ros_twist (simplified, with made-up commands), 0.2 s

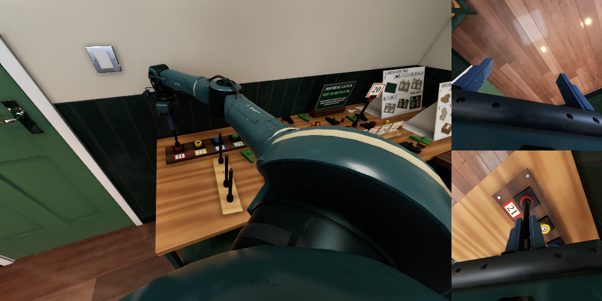R 621 -396 152, 0 1 -100, 57 -82 -1, 11. L 291 438 221, 0 0 -100, -12 99 0, 110. Base. Head -53 40. Camera 80 -68 503, 46 -61 -64, -80 -60 0

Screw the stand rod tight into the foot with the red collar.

right_twist: {linear: {x: -0.001, y: 0.001, z: 0.000}, angular: {x: 0.01, y: 0.03, z: -2.02}}
right_gripper: {position: 0.000}
left_twist: {linear: {x: 0.000, y: 0.000, z: 0.000}, angular: {x: 0.00, y: 0.00, z: 0.00}}
left_gripper: {position: 0.110}
cmd_vel: {linear: {x: 0.000, y: 0.000}, angular: {z: 0.00}}
head: {pan: 0.00, tilt: 0.00}
